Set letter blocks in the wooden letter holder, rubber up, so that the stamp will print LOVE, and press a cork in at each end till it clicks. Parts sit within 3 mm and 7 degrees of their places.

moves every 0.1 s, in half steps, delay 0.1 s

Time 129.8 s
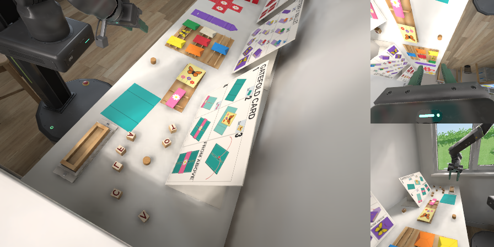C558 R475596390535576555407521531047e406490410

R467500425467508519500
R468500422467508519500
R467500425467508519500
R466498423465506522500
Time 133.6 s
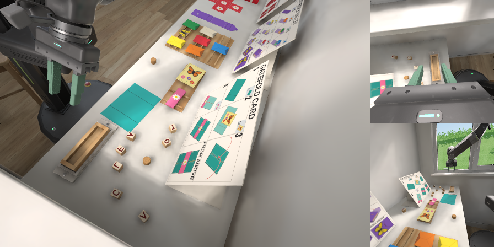C558 R451591311477585452410500544047e420493397

B551483501
B545485501
B535489500
B521494500
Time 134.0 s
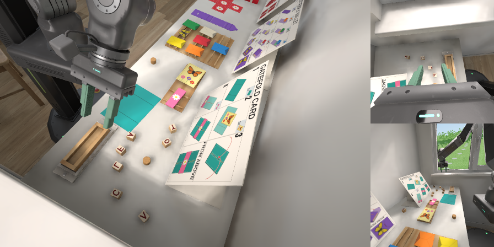C558 R472592298477585453410500544047e437493386

hold
hold
hold
hold
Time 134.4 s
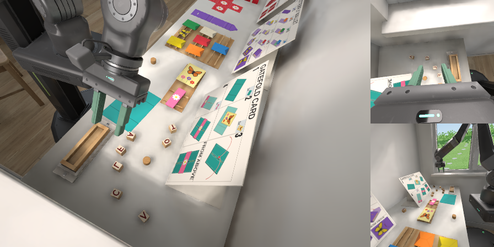C558 R473591298477585453410500544047e439492386

hold
hold
hold
hold
R499504503
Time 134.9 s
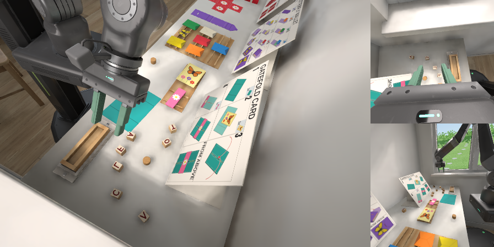C558 R473592297477585453410500544047e439493385

R499512503e500514500
R498524501e498528501
R498534501e498540501
R499542503e500542500
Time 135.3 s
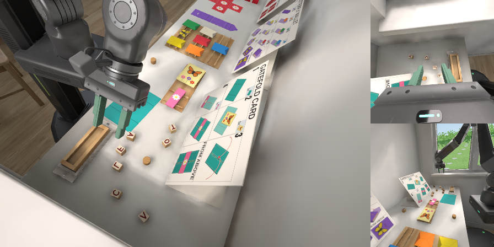C558 R473597297477585453410500544047e439498385

R499550503e505544496
R501550502e505544496
R500544500e502544499
R499542503e500544500
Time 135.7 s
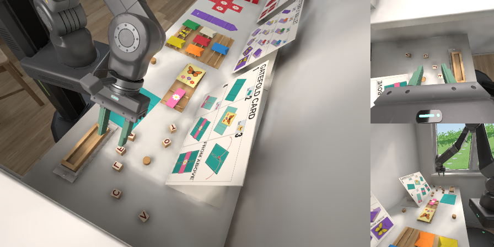C558 R473608297477585453410500544047e440507385

R499540503e498542501
R499540503e500542500
R500540500e500542500
R498542501e500542500
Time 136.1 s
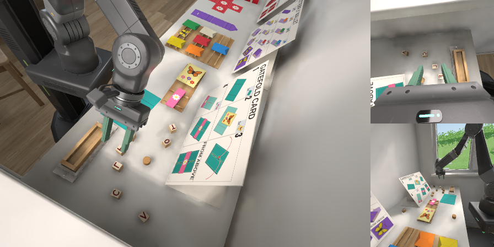C558 R473618297477585453410500544047e440516385

R499540503e500542500
R499538503e500542500
R501538502e500542500
R499540503e500542500
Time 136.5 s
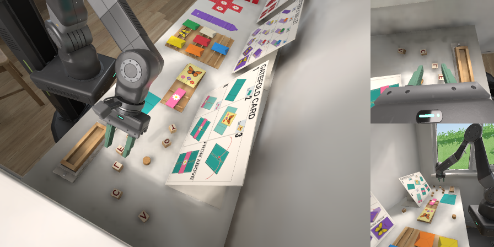C558 R473627297477585453410500544047e440525385

R499540503e500542500
R498538501e500542500
R500540500e500542500
R499542503e500542500
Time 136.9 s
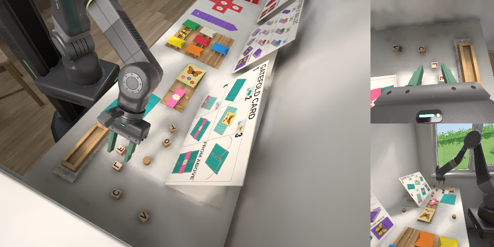C558 R473635297477585453410500544047e440534385

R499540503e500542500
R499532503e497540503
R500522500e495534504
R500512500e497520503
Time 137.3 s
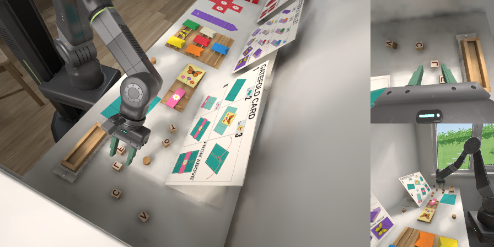C558 R473642297477585453410500544047e439543385

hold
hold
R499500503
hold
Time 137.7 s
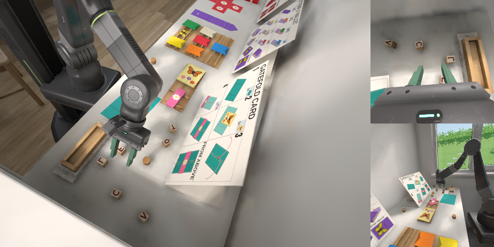C558 R473642297477585453410500544047e439543385

hold
R482496503
R465492505
R451490506500498500500
R446492505
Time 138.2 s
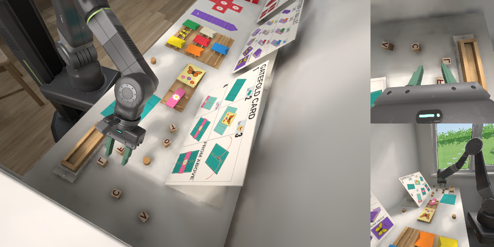C558 R466641298477585453410500543047e435542387

R459498505
R474508504
R488512502
R494512502
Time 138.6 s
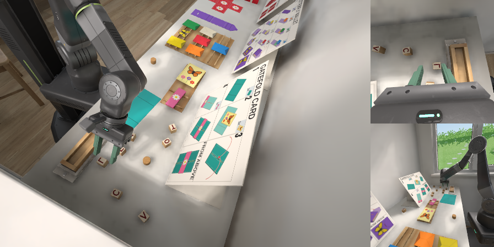C558 R461643298477585453410500543047e432541388

R500508500
R500506500
hold
hold
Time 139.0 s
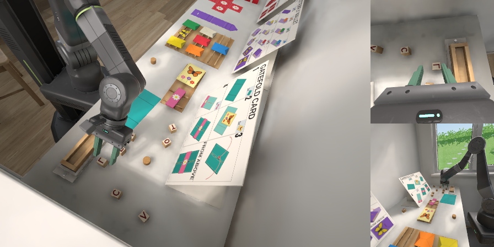C558 R461644298477585453410500543047e433541387

hold
R487502499
R475508497
R480516497
R492522501
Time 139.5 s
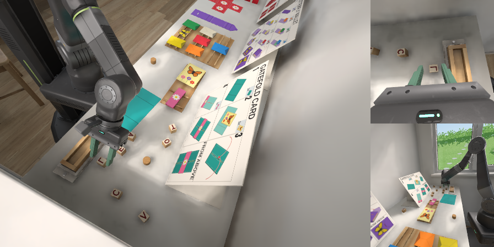C558 R457647297477585453410500543047e432541387

R498526501
R499524503
hold
R501502502497500499500
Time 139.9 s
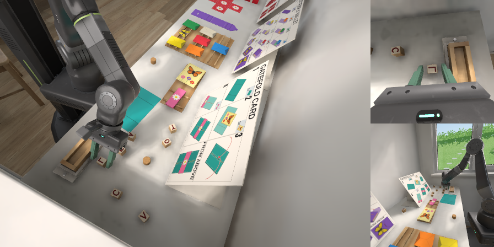C558 R457651297477585453410499543047e434542385

hold
R499498503500500500466
R498498501
hold
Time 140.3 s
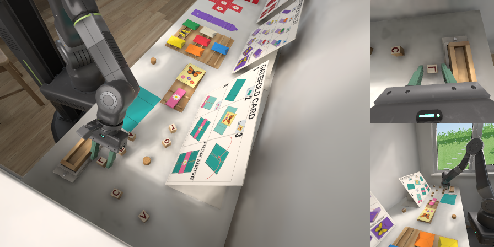C558 R457651297477585452410500543034e434542385

hold
hold
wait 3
R501478502
R499456503
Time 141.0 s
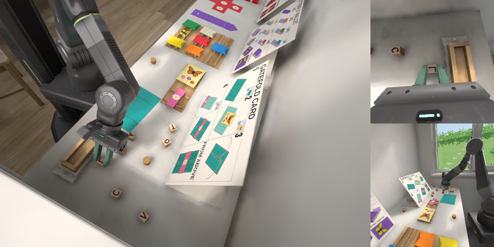C558 R457649297477585452410500543025e433542385

R486432508
R470424516
R446442527
R429472533
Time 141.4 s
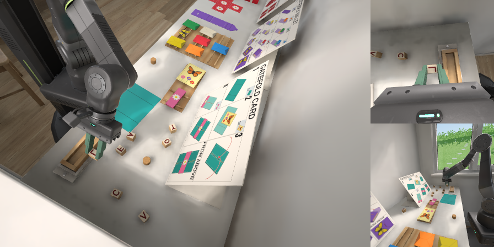C558 R451636300478585452410500543025e424538395

R435494531
R454502524500500500500
R475510514
R491514505
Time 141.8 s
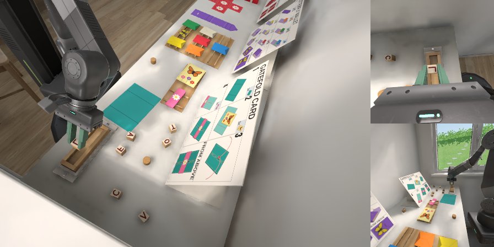C558 R440636305478585452410500543025e418536401

R498512501
R500506500
hold
R501500502
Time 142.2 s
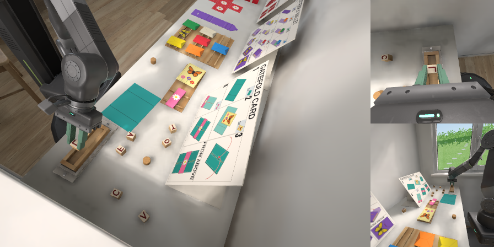C558 R440638305478585452410500543025e418537400

R501500502
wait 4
R498510494
R495520487
R495524487
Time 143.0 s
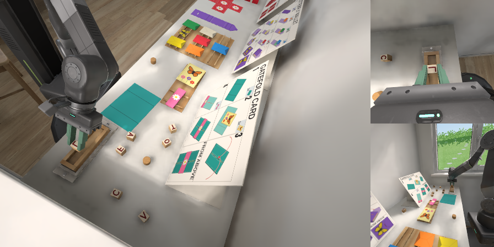C558 R440640304478585452410500543025e420537398

R495520491
R497518497500498500500
R498516501
R501514502
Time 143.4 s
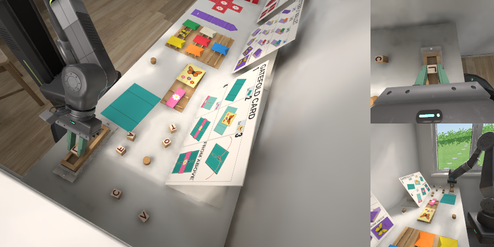C558 R439644302478585452409500542025e421538395

R500512500
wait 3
R501500502500500500521
hold
hold
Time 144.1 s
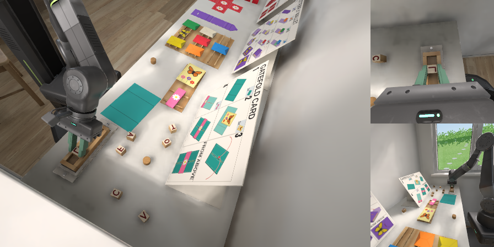C558 R439646302478585452409500542025e422538394

hold
hold
hold
R501488502
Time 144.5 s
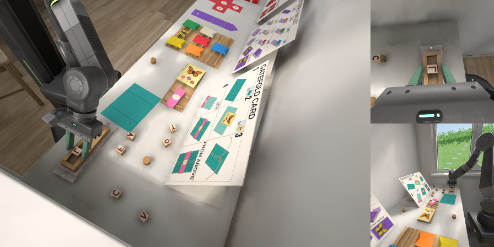C558 R439646302478585452409500542046e422538394

R501470502
R512460504500494500500
R538462509500484500500
R560474516498472501500
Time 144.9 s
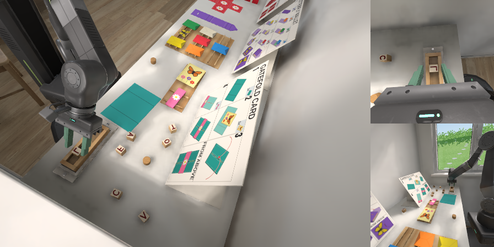C558 R444638304482585450406500535046e420537398

R573488517498466501500
R578498520500464500500
R582504518502464499500
R582504518500462500500
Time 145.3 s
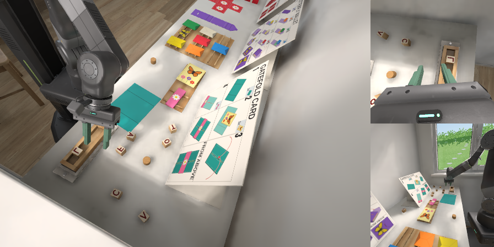C558 R459638307493585447401500512046e421537400

R581504521500462500500
R579502523499462498500
R581502521501464497500
R581504521502464499500
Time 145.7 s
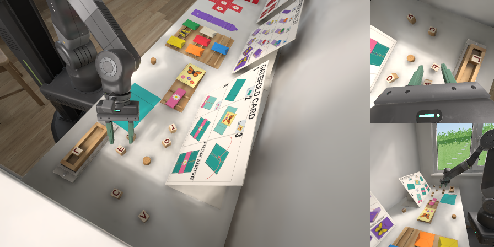C558 R477639311508585447401500484046e424537400

R579504523500462500500
R579502523499462498500
R579502523500462500500
R576504520500464500500
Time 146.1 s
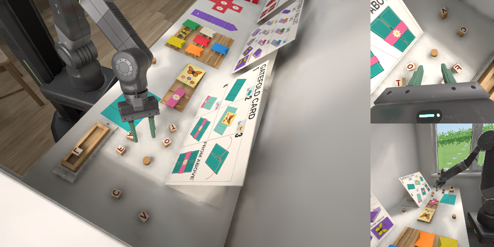C558 R496640317523585452411499455046e428538399

R570502521500468500500
R556504517502474499500
R537510512502482499500
R520514507499490498500
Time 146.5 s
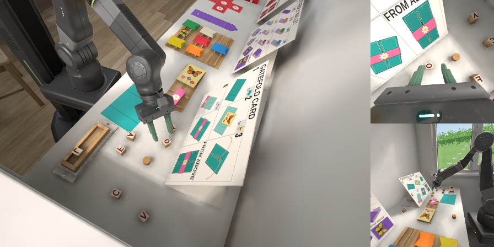C558 R506641320531585457419500441046e433539397

R510514505
R503512501500498500500
R498510501
hold
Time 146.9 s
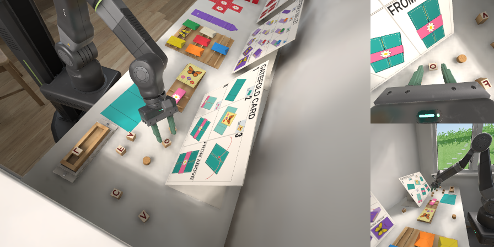C558 R507644320532585458421500439046e435540396

hold
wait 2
R502512495
R505526490500498500500
R503532492
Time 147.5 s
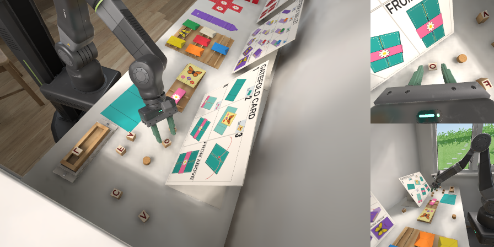C558 R508646319532585458421500439046e437541394

R501526497
R501514502
hold
hold
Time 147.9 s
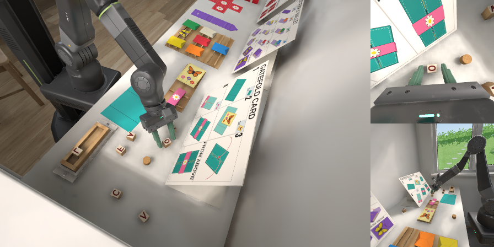C558 R508651319532585458421500439046e440542393

R498498501499500498466
hold
R498498501500500500500
hold
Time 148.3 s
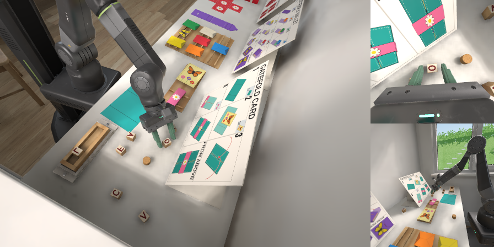C558 R508651319533585458421500439046e439542393

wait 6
R500498500
hold
hold
hold
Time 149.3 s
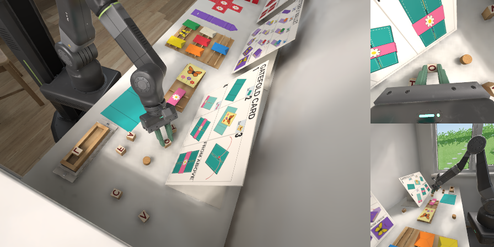C558 R508651318532585458421500439025e439542393

R498478501
R497454499
R487432499500506500500
R473424497500514500500
R450446493500524500500
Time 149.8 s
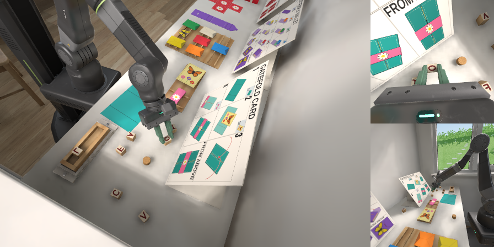C558 R506640318531585457419500441025e432539398

R429478488500534500500
R420496486500538500500
R418496486500538500500
R418498486501538502500
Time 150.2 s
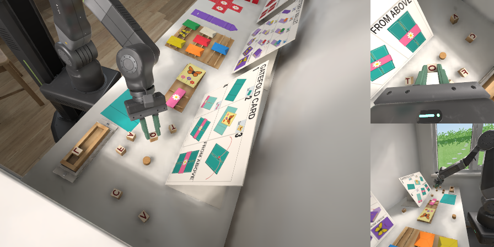C558 R489635315519585450406501465025e425537401

R418498488498540501500
R418498488498540501500
R417496489500538500500
R417496489501538502500
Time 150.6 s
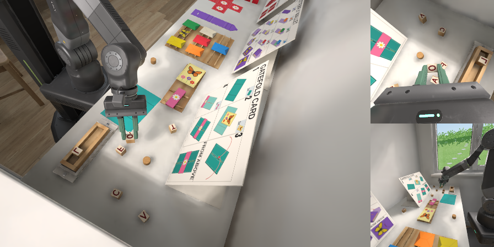C558 R474635312506585447400501490025e420536403

R419498490501538502500
R419498490500540500500
R419498490500540500500
R424498490499536503500
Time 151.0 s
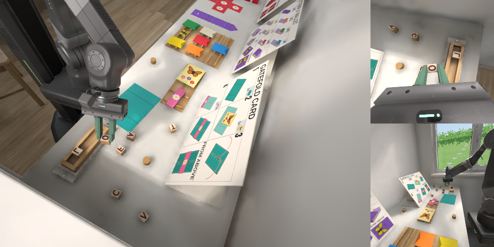C558 R457634310491585448402501519025e417536403

R431498492499532503500
R447502495500526500500
R463506497500518500500
R480512499500510500500
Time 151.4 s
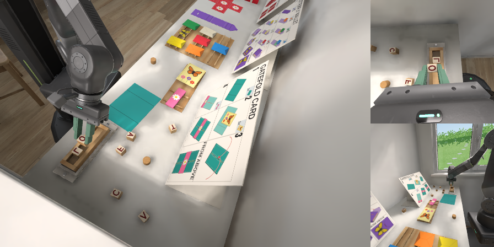C558 R443635308479585451408500540025e417536403

R494514500
R498512501
R500506500
R501502502
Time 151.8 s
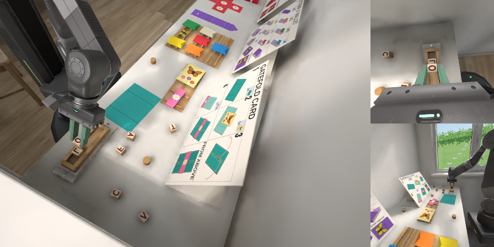C558 R441637308478585452409500542025e418536401

hold
hold
hold
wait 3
R501514502
